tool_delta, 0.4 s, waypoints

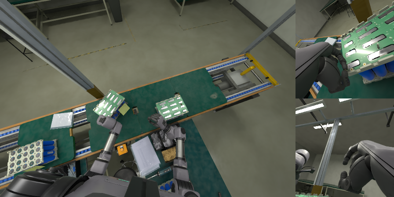R 1 722 122, -90 24 37, -8 -92 39, 7, tips 16 31 108, 22 62 109, 5 43 74, -11 40 66, -27 38 59. L -355 870 138, 0 100 -1, 94 0 -35, 0, tips 16 -37 108, 21 -52 109, 5 -44 65, -12 -43 57, -28 -39 52. Base. Camera 1829, 0 93 36, 100 0 0

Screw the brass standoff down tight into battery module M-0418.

R500500500500500500501t500501501i500500499m500500499r500500500l500500500 L502497500501500602500t501493497i500504498m500500499r500500499l500500500 B500500500
